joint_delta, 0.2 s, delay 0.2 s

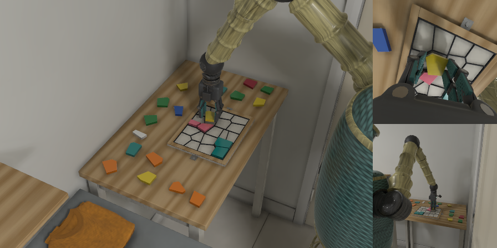R joints 138 -14 -7 112 29 -31 58, 690 -190 49, 0 0 -100, -98 -18 0, 49. Torso joints 635. Base. Camera 28 978 1173, 41 -63 -66, -84 -55 -1

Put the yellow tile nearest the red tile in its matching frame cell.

R485503502498503514497498 B500500500
